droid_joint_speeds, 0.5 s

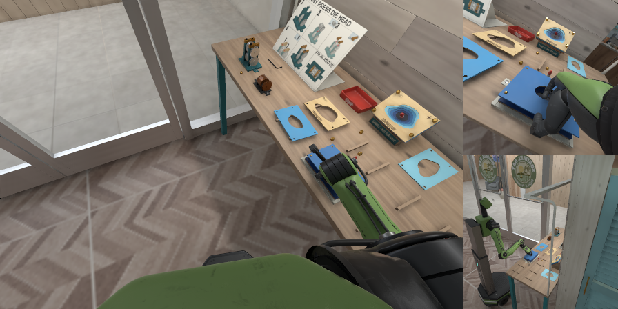R joints -13 36 118 -89 90, 392 -391 38, 16 7 -98, 30 -95 -2, 22, tips 17 20 108, 18 70 108, 6 45 63, -10 43 56. Torso joints 796. Base. Head -8 58. Camera 118 -10 677, 53 -7 -85, -14 -99 0

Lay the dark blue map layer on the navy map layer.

[0.02, -0.03, -0.05, 0.01, -0.04, 0.93, 0.000, 0.000, 0.000, 0.000, 0.000, 0.000, 0.000, 0.000, 0.000, 0.000, 0.000, 0.000, 0.000, 0.000, 0.000, 0.000, 0.00, 0.00]
